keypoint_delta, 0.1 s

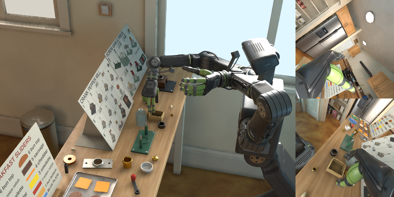R 42 1220 1735, 11 99 -3, -28 1 -96, 77, tips 15 1 124, 23 93 125, 6 93 125, -10 40 66, -22 39 59. L 138 754 1267, -98 -17 13, 11 9 99, 96, tips 15 12 123, 21 -106 124, 4 -106 125, -13 -107 122, -28 -104 102. Base. Camera 1291, 0 56 83, 100 -1 0

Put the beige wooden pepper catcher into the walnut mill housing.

R511500489487503507484501498t500500500i500500500m500500500r500500499l501500499 L501500500499500500499500500 B500500500
